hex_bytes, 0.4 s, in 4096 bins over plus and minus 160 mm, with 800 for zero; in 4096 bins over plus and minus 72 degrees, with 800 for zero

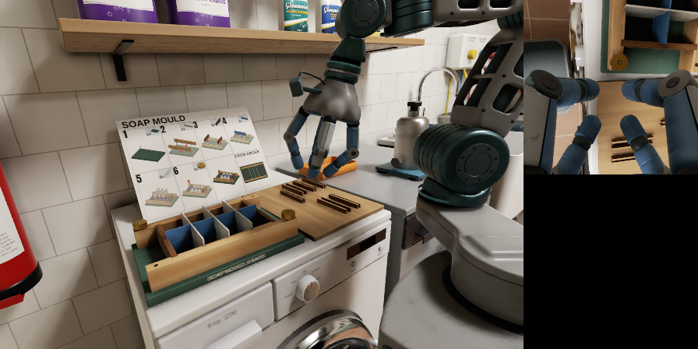R 93 152 516, -28 96 4, 18 1 98, 38, tips 0 -29 158, 29 0 158, 0 28 157, -28 0 157. Base. Camera 327, -2 30 95, 100 7 0

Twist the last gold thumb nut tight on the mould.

7F07F77407FE82A7FFC28800800800800800800800800800800800800800800800
